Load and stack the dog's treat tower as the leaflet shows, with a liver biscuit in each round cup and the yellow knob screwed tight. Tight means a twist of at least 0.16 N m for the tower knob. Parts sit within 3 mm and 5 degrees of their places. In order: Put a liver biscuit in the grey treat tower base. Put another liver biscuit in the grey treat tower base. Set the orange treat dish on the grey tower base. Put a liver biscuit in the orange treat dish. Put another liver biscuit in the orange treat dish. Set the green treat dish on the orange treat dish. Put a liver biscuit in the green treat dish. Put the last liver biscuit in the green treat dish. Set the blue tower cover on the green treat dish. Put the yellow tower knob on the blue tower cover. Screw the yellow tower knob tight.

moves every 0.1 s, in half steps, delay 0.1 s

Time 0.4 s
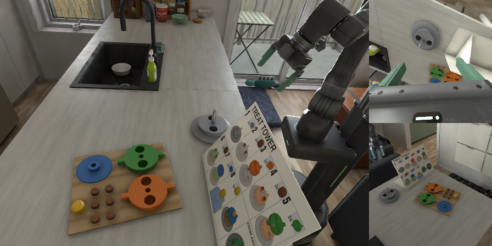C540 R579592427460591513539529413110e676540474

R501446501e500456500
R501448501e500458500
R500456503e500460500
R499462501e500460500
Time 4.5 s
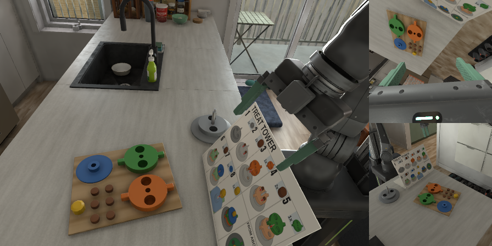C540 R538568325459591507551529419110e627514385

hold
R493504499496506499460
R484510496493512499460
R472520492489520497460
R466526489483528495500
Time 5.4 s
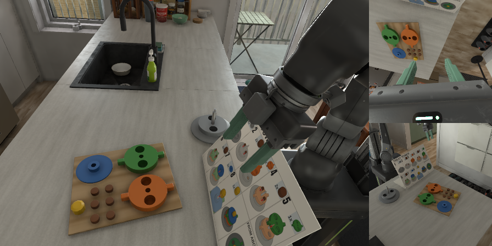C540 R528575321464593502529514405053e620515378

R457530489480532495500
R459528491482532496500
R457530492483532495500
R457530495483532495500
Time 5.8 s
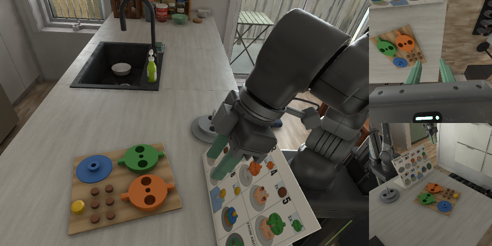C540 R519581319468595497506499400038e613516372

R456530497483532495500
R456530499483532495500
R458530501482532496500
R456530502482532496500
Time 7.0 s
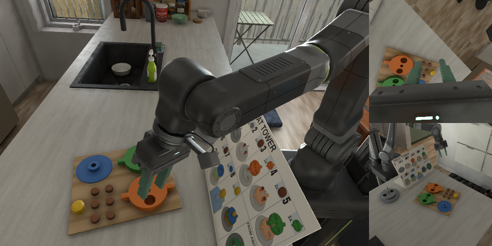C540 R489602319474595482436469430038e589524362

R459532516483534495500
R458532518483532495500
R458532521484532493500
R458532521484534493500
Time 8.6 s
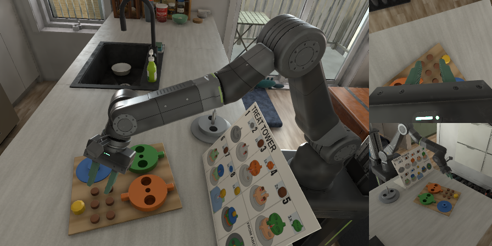C540 R452632340466587466408476532038e557542367

R467534540484532493500
R467534540481534493500
R467534540481534493500
R468532542483532495500
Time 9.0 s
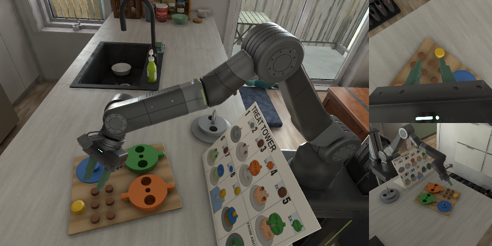C540 R444640348462585464418487556038e550548371

R472530537486528495500
R477526533487524496500
R483518523491518497500
R489512517494512497500
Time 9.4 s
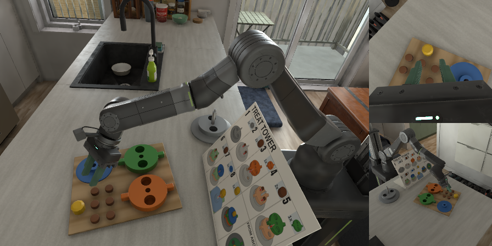C540 R438647356457582463432498573038e545553375

R496504507497506500500
hold
R503496500
hold
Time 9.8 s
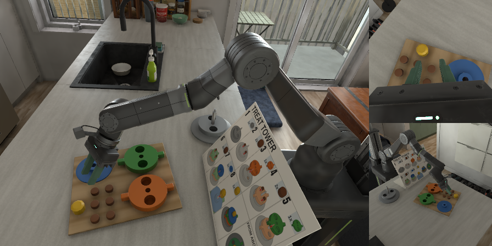C540 R436649358456582463436500577038e543554375

hold
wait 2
R504496501
hold
hold
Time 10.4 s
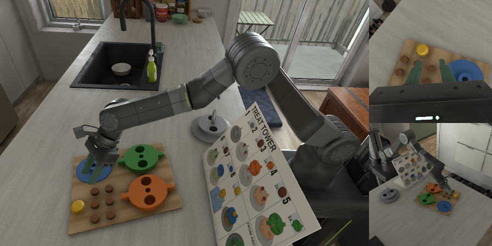C540 R436649359456582463436500577038e544554375

hold
R501518499500496500500
R503540500500494500500
R503562500500492500500
R503570500500490500500
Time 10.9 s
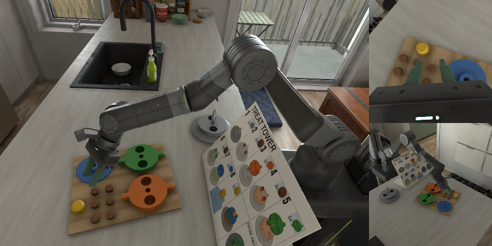C540 R436653358457582462434500575038e542556376

R503558500
R501538501
R503516500
hold
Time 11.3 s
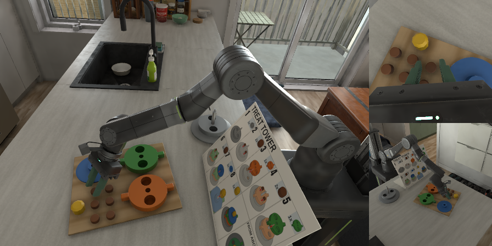C540 R436665358459582460431500572038e537563376

hold
R501498501500500500495
hold
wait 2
R503498500500500500495
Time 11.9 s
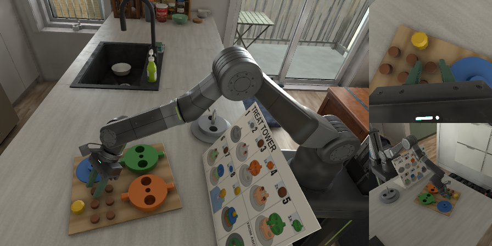C540 R436666358459582460431500572033e537563376

hold
R503498500500500500495
hold
R503498500500500500495
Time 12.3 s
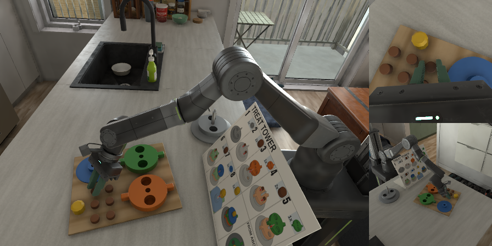C540 R436666358459582460431500572024e537563376

hold
R501498501500500500495
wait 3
R503480500
R509458505
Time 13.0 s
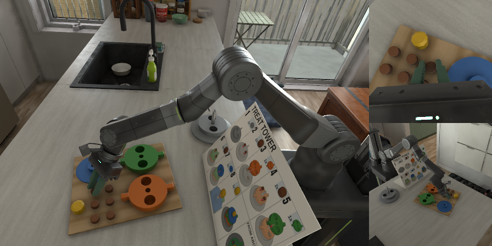C540 R436666358459582460431500572023e537563376

R529444525500498500500
R550446546500496500500
R568458562500496500500
R578474572500496500500
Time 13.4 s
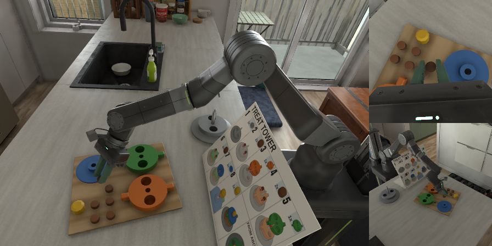C540 R444655365459582460430500571023e543554379

R583482575499494499500
R583484575499494499500
R583484575500494500500
R582484576
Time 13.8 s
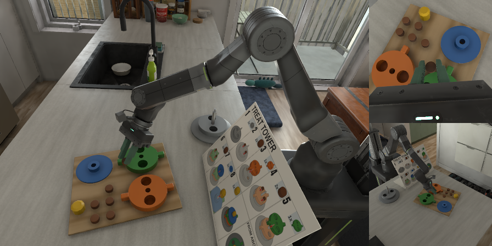C540 R461651381460582458427500569023e553543388

R581482575501494499500
R582482573
R582484573500494500500
R583484575500494500500
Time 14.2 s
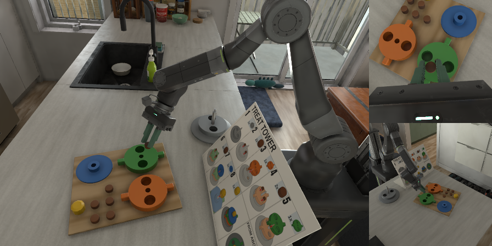C540 R478648397462582457425500566023e563536397

R583484575501494499500
R582484573501494499500
R582484573
R581484575499496499500
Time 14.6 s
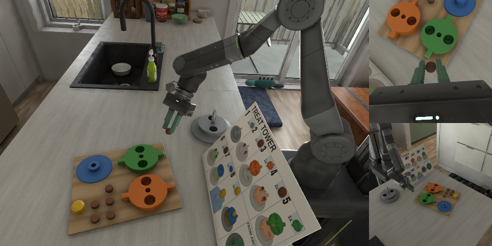C540 R496644414464582455422500563023e574530404

R582482573499494499500
R582482573501494499500
R582482573501494499500
R582484573500494500500
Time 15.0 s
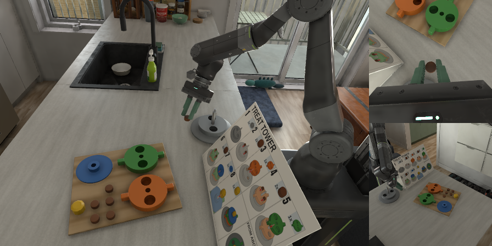C540 R513641430465582454420500560023e583527411

R581484575500494500500
R579484573
R573486565501496499500
R563488555501496499500
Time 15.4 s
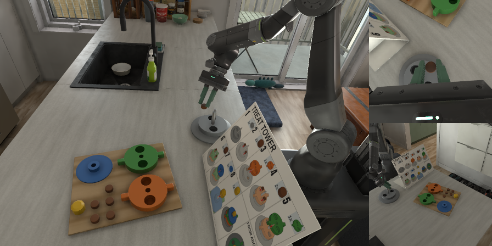C540 R531637446467582453418500558023e591526418

R546490542
R530494526500498500500
R514496511
hold
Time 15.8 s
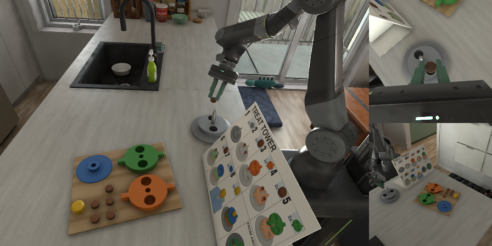C540 R539636454468582452417500556023e595526421

hold
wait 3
R501500496
R500500494
hold
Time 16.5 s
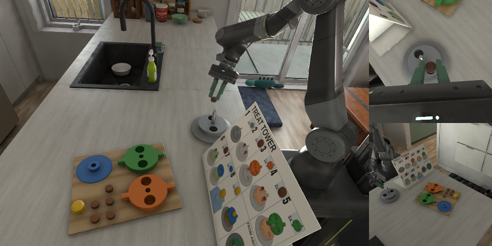C540 R540636454468582452417500556023e595526422

hold
hold
R507518496
R510538493
R506566494
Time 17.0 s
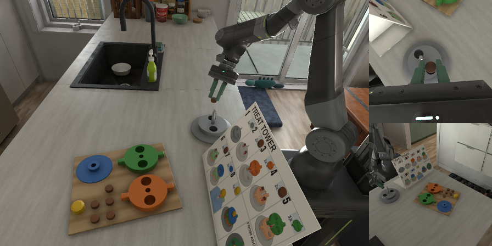C540 R540637454468582452417500556023e594526422

R503582497
R501582499
R501564499
R501544496
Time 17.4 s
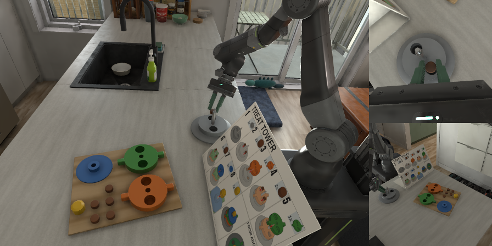C540 R540653454468581452417500556023e588532430

R501530496
R501514499
R501504499500500500510
R501498499501500499508
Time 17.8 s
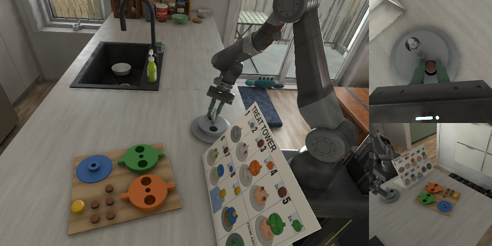C540 R540661453468582452417500556023e584535434

hold
hold
hold
hold
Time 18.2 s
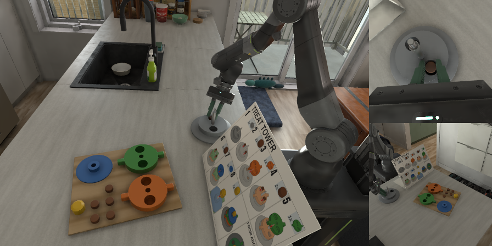C540 R540661453469582452417501556023e584535434

hold
hold
hold
hold
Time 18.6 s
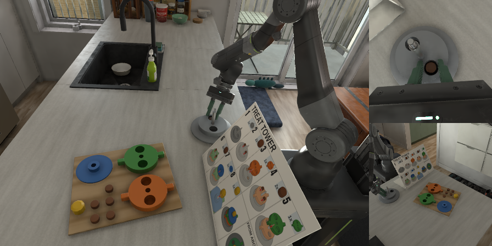C540 R540661453469582452417501556031e584535434

R500494497499500501469
R500490497
hold
hold
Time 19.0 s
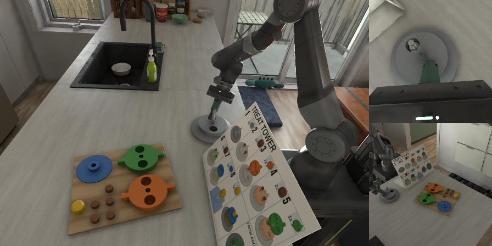C540 R540659453468582452417500556000e585535433

R503504497
R503510497
R501512499
R500510497
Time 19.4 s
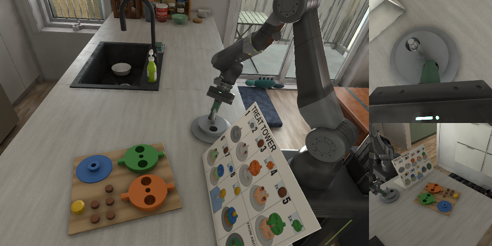C540 R540661453468582452417501556000e584536434

R500506497
R501502499
R503502500
R504502501
R504502501
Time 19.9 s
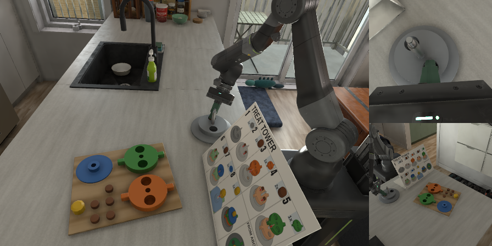C540 R540662453468581452417500556000e584536435

R504502501
hold
R503500500
R503490500
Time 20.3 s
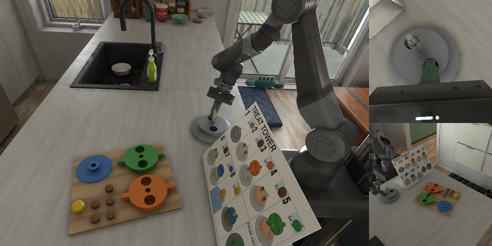C540 R541662454468581452417500556000e584536435

R503480497
R501474496
R500474497
R501484499
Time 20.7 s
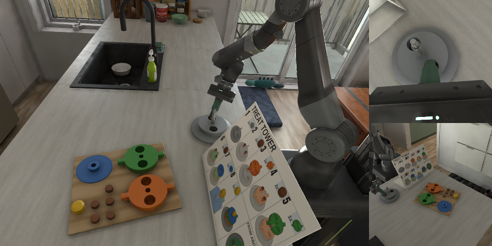C540 R541658454468582452417500556000e586535433

R501494499
hold
hold
R501508499
R503518500
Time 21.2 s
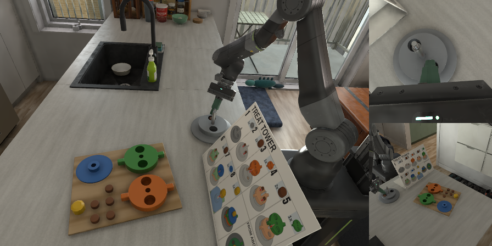C540 R541657454468582452417500556000e586534432

R503514500
R501506499
R500504497
R500508497
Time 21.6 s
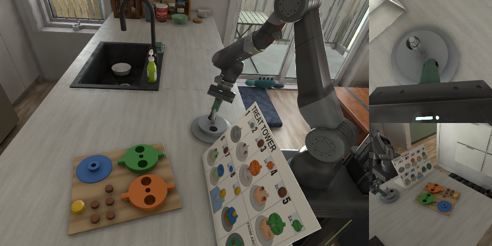C540 R541659454468582452417500556000e585535434

R501512499
R501512499
hold
hold
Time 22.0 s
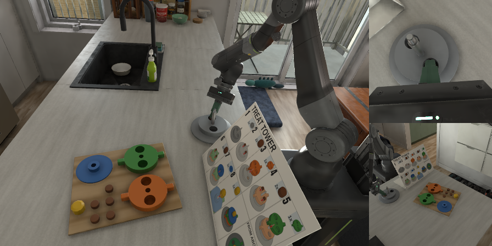C540 R541662454468581452417501556000e584536435

R500502497
R500502494
R498502493
R498502493
hold
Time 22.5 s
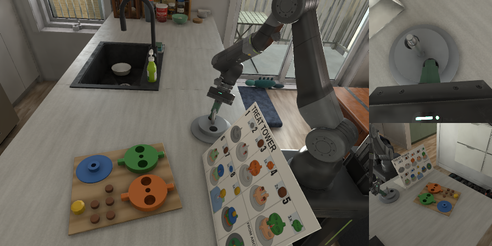C540 R541662454468582452417500556000e584536435

R499500496
R500490497
R500480497
R503474497
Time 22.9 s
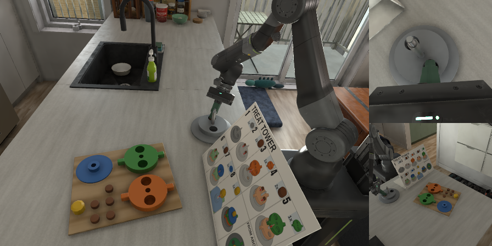C540 R540661453468582452417501556000e584536434

R503474497
R501484499
hold
hold
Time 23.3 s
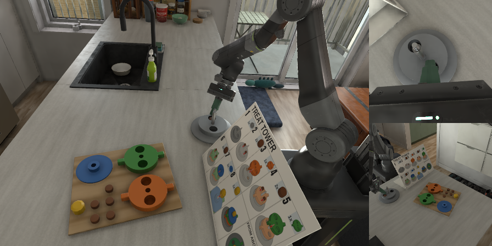C540 R541657453468582452417500556000e586534432

hold
R500480497
R491462495503500500500
R461462482504502499500
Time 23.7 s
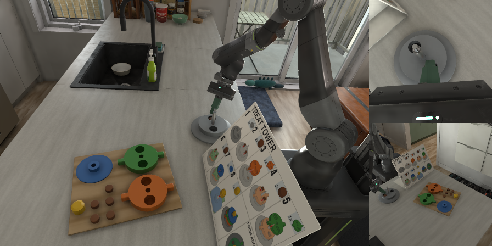C540 R540654453468582452417500556000e587533431

R429474470504502496500
R409488462506504494500
R403498457508504494500
R403500451508504494500
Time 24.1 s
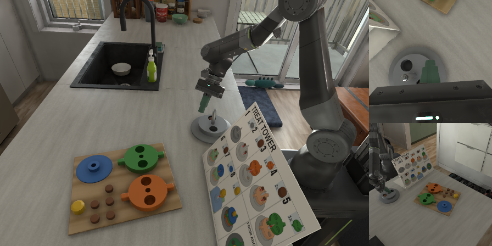C540 R524650447470585456418501558000e583531424

R407500447508504494500
R411500442508506494500
R414502437508506494500
R418500429508504494500
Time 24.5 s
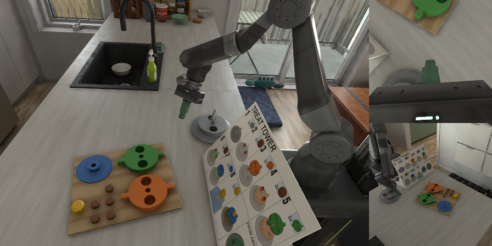C540 R504650436473589462420502560000e574533415

R422500425508504494538
R429500421508506494500
R433500416508506494500
R438500412508504494500
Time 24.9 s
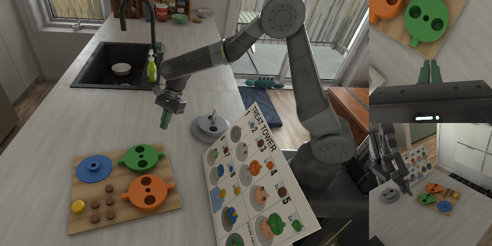C540 R487651419477592469423502563014e565536405

R443502409508504494500
R449500406507506496500
R456500405507506496500
R461502402508504494500
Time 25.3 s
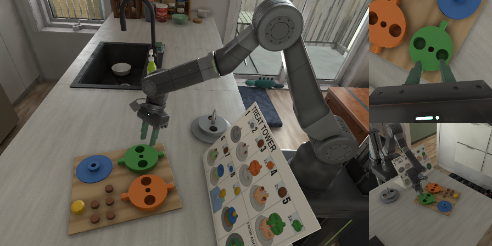C540 R475651399480595475425502566038e559539393

R463500400508504494500
R466500397507504493500
R468500397507504493500
R471500397508506494500
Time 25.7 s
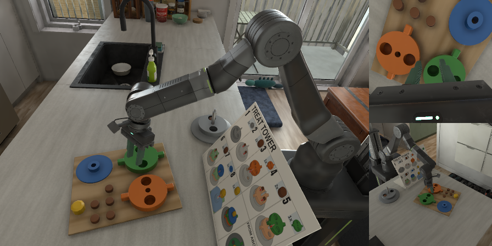C540 R466652378485597482427502569038e554543381

R471500397507506496500
R471500397506504494500
R470500402507504493500
R473500410507504496500
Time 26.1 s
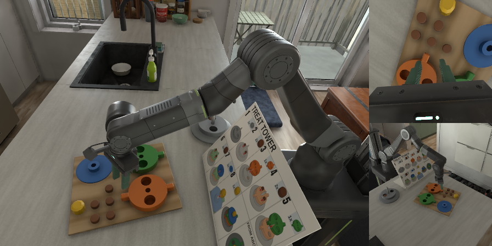C540 R460652355489599488430501571038e549550368

R477500423506504497500
R485500444503502497500
R489500465501500499500
R495498485501500499500
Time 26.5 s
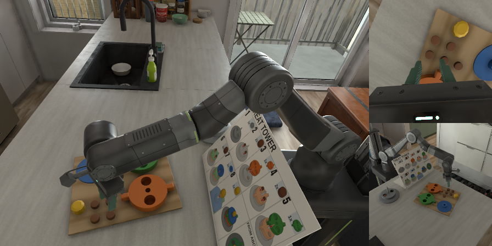C540 R455652340492599493432500573038e545558358

hold
hold
R503498503499500501500
hold
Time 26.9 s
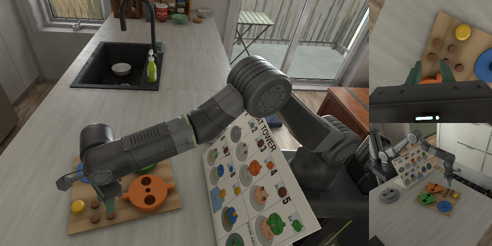C540 R454652339493600493432500573038e544559356

hold
R501498501
hold
R503496503
R501496504
hold
